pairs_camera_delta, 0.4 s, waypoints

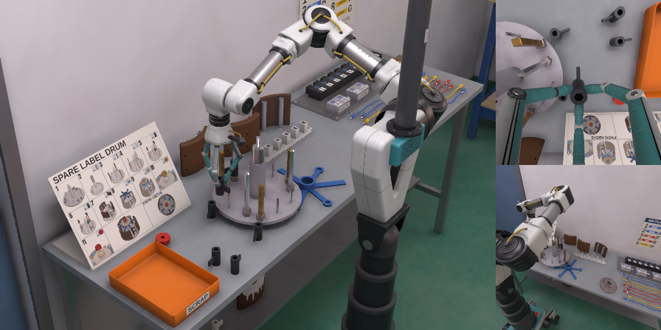R -84 46 2180, -2 83 56, -94 17 -28, 18, tips 0 -15 198, 13 9 199, -13 9 199. Base. Camera 1463, 1 -83 -56

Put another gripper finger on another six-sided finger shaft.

position x=+71 y=-75 z=-4 rotation rx=-0.1 ry=-8.9 rz=-7.1 grip=-15 thumb thumb_x=+0 thumb_y=+19 thumb_z=-7 index index_x=-27 index_y=-17 index_z=-12 middle middle_x=+25 middle_y=-15 middle_z=-12 | base forward=+0 left=+0 turn_left=+0.0
